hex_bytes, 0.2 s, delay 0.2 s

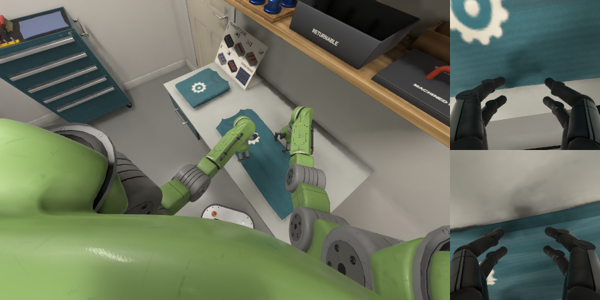R 337 773 420, 0 100 0, 38 0 -92, 66, tips 18 -41 146, 18 41 146, -18 41 147, -18 -40 146. L 79 773 366, 0 100 0, 38 0 -92, 65, tips 18 40 147, 18 -41 147, -18 -41 147, -18 41 147. Base. Camera 829, 0 90 44, 100 0 0

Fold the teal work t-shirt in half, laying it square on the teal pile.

7DB7C682080080374B79980080080080080080080080080080080080087E8FD81F7E68017727BB800800800800800800800800800800800800800800800
